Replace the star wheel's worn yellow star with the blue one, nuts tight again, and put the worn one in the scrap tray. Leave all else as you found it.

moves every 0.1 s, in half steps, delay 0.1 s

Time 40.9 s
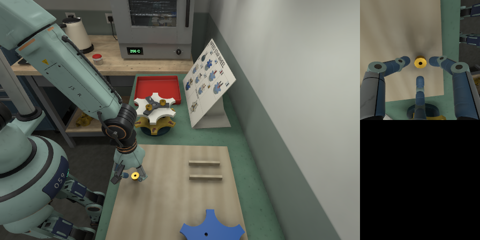C544 R463644330501600500432500574044t500470646i525514646m473516647e412511332

R501430510500618500500
R502438516500616500500
R504442523500618500500
R503448530500618500500
R504454537502616500500
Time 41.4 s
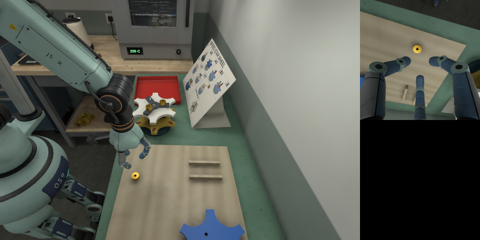C544 R464626333501600500535500594042t500471646i525514646m475515647e399504334

R505460545502618500500
R506468551500618500500
R505476559500618500500
R507482565500618500500
R508490573502618500500
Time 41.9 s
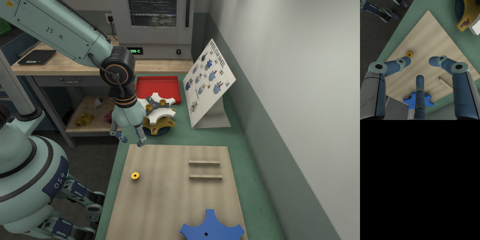C544 R465616346501600499599500513042t500471646i525514646m475515647e394502337

R509494580502618498500
R509498583500618498500
R509500583500618498500
R509500583502616498500
R509500585502618498500
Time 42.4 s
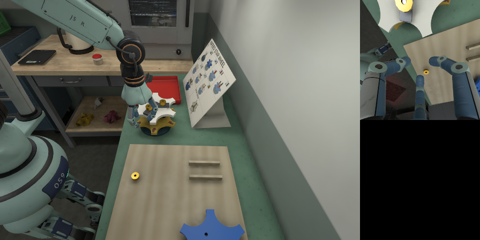C544 R467614368500600499556499417042t500471646i525514646m475515647e398504344

R509500585502618500500
R509500583500614498500
R508500571500596498500
R504500553502574498500
R503500527502542500500
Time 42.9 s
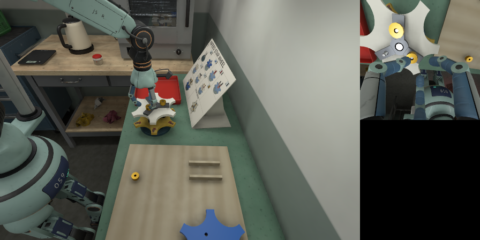C544 R470614390500600499458499409042t500471646i525514646m475515647e403508353

R501500508
hold
hold
R500512500
R500526500
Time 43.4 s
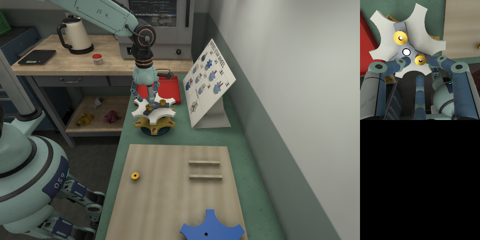C544 R470614393500600500442500418042t500471646i525514646m475515647e404509354

R500530498
R500526498
R500522500
R500522500t500506500i495497500m505497500
R500514500t500512500i490494500m510494500
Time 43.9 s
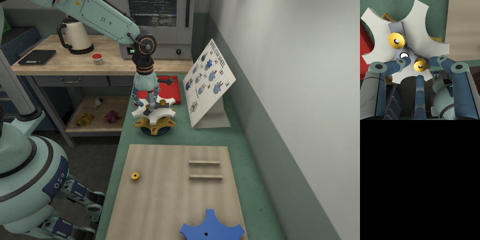C544 R470621393500600500442500418042t500471646i525514646m475515647e407511356

Rt500512500i490494500m510494500
Rt500503499i496498499m504497499
Rt500508496i488493494m512493494
Rt500516491i479488486m521488486
R500500500500492500500t500520489i475485483m526485483
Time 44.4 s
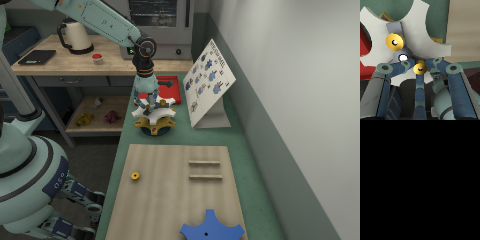C544 R470623393500600500442500418023t500481646i517510646m482510647e408512356

R500498502500454500500i476486484m525486484
R500498502500412500500
R500498500500392500500
R500498500500390500500t500518491
R500498500500388500500m524485484
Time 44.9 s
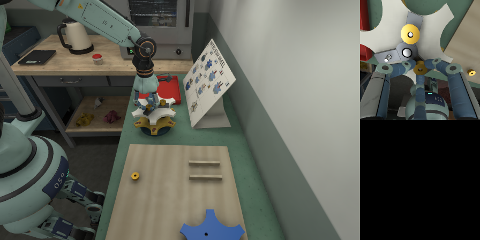C544 R470623393500600500492500400021t500482645i516509645m483510646e408512356

R500498500500386502500
R500498500500388502500
R500498500502388502500
R500498500502390500500
R502498500500388500500
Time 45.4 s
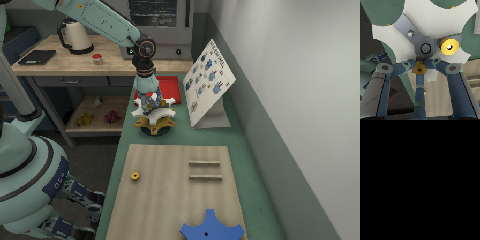C544 R470623393500600500582500443021t500482645i515509645m483510646e408511356

R502498500500388500500
R502498500500388500500
R502498500500388500500
R502498500500388502500
R502498500500388502500
